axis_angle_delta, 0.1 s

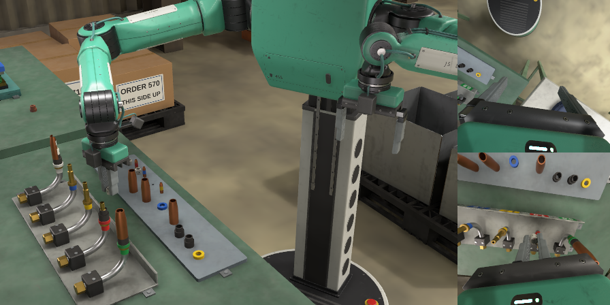R 651 -253 165, 0 0 -100, 13 99 0, 16. L 426 282 331, 0 0 -100, 0 100 0, 110. Base. Camera 1501 606 884, -75 -47 -47, -52 85 -1

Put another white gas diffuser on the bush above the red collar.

right position: 2.6 0.4 0.7; rotation: -0.22 -0.97 -0.08 0.3; gripper: 0.0
left position: 0.0 0.0 0.0
base: 0.0 0.0 0.0
